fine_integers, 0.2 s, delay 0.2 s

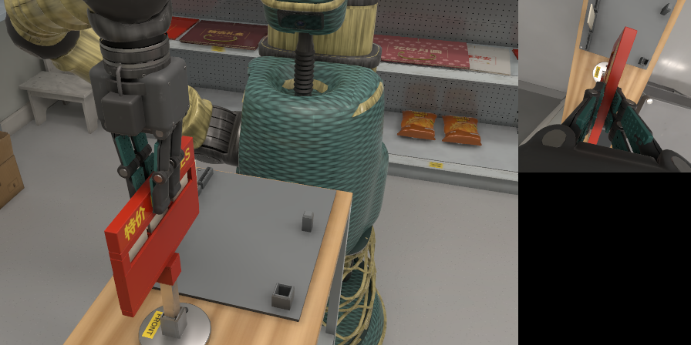R 700 -34 245, 0 0 -100, 0 100 0, 13. Camera 1124 212 588, -79 -23 -56, -28 96 0
69953,-3416,24491,-15,31415,0,1343

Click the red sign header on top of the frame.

69978,-3455,24454,-7,31418,2,4961
